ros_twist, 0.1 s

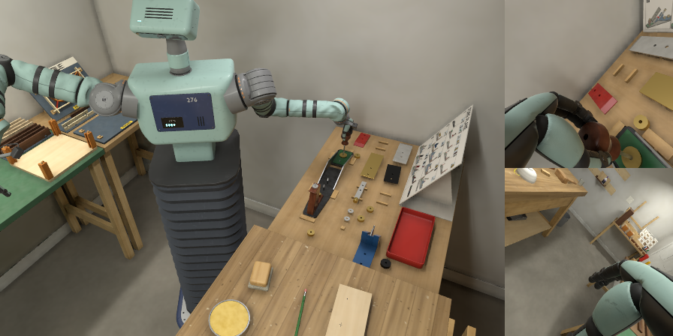R 395 -466 421, 1 0 -100, 87 -50 0, 81, tips 13 -10 103, 18 89 104, 3 90 105. L -262 616 121, 3 2 -100, 83 -56 1, 32, tips 13 -16 105, 20 -60 105, 5 -62 105. Base. Camera 1100 223 1081, -77 -1 -63, 2 100 -5

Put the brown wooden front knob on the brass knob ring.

right_twist: {linear: {x: 0.000, y: 0.000, z: 0.000}, angular: {x: 0.00, y: 0.00, z: 0.00}}
right_gripper: {position: 0.081}
right_thumb: {thumb_x: 0.000, thumb_y: 0.000, thumb_z: 0.000}
right_index: {index_x: 0.000, index_y: 0.000, index_z: 0.000}
right_middle: {middle_x: 0.000, middle_y: 0.000, middle_z: 0.000}
left_twist: {linear: {x: -0.001, y: 0.000, z: -0.020}, angular: {x: 0.00, y: 0.00, z: 0.00}}
left_gripper: {position: 0.017}
left_thumb: {thumb_x: 0.000, thumb_y: 0.000, thumb_z: 0.000}
left_index: {index_x: 0.000, index_y: 0.000, index_z: 0.000}
left_middle: {middle_x: 0.000, middle_y: 0.000, middle_z: 0.000}
cmd_vel: {linear: {x: 0.000, y: 0.000}, angular: {z: 0.00}}
